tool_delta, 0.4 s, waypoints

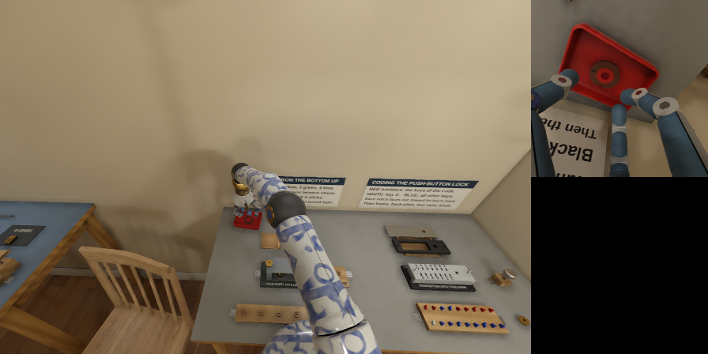R -100 741 643, -4 99 11, -99 -6 16, 38, tips 0 -58 147, 9 5 147, -12 6 146. Base. Camera 806, 0 64 77, 100 0 0

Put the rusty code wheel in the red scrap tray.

R501500494500500500504t500509500i513507500m489507501 B500500500
